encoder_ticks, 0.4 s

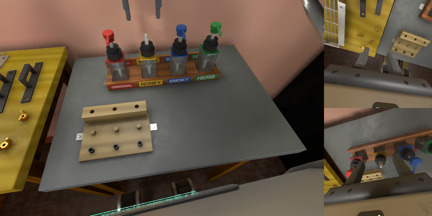R joints 110 4 -108 47 116 -93 44, 563 -51 1014, 0 0 -100, -6 -100 0, 72. L joints 115 68 -83 113 112 -113 -128, 350 300 1072, 0 0 -100, 3 -100 0, 45. Torso joints 350. Base. Head -11 56. Camera 110 -14 1211, 55 -11 -83, -20 -98 0
3301,2094,824,2581,3364,995,2543,72,3353,2818,1102,3334,3318,762,589,45,350,0,0,2048,1918,2686

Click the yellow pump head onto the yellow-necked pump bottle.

3292,2069,826,2520,3358,982,2512,72,3353,2819,1102,3334,3318,762,589,45,350,0,0,2048,1918,2686
